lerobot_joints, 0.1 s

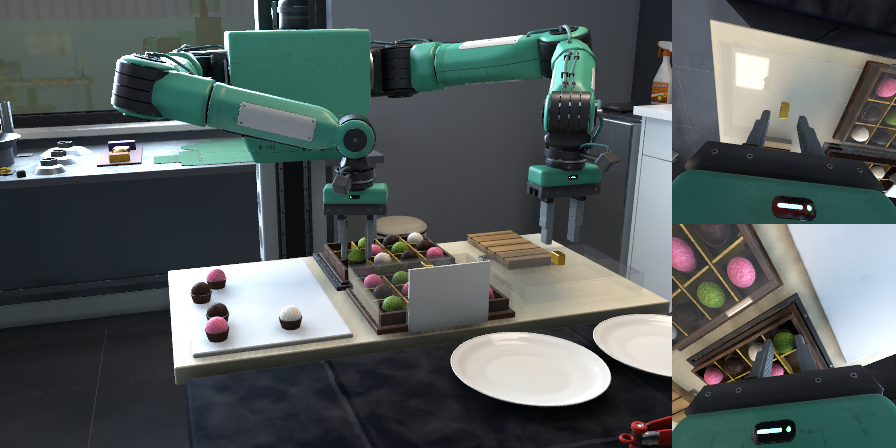R joints 93 13 -104 93 -88 76 -84, 558 28 815, 0 1 -100, -29 -96 -1, 32. L joints 100 46 -112 80 100 -77 34, 682 359 854, 0 -1 -100, 5 -100 1, 40. Torso joints 541. Base. Camera 1707 -236 1205, -94 19 -28, 20 98 -2
{"right_j1.pos": 92.6, "right_j2.pos": 13.2, "right_j3.pos": -104.4, "right_j4.pos": 92.6, "right_j5.pos": -88.4, "right_j6.pos": 75.6, "right_j7.pos": -84.1, "right_grip.pos": 29, "left_j1.pos": 100.1, "left_j2.pos": 46.4, "left_j3.pos": -111.7, "left_j4.pos": 79.8, "left_j5.pos": 99.5, "left_j6.pos": -76.8, "left_j7.pos": 33.9, "left_grip.pos": 37, "t1.pos": 541.3, "forward.pos": 0.0, "left.pos": 0.0, "turn_left.pos": 0.0}

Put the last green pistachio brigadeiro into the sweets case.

{"right_j1.pos": 91.9, "right_j2.pos": 13.1, "right_j3.pos": -104.8, "right_j4.pos": 92.4, "right_j5.pos": -89.0, "right_j6.pos": 75.1, "right_j7.pos": -84.0, "right_grip.pos": 28, "left_j1.pos": 100.1, "left_j2.pos": 46.5, "left_j3.pos": -111.7, "left_j4.pos": 79.8, "left_j5.pos": 99.5, "left_j6.pos": -76.8, "left_j7.pos": 33.9, "left_grip.pos": 37, "t1.pos": 541.4, "forward.pos": 0.0, "left.pos": 0.0, "turn_left.pos": 0.0}
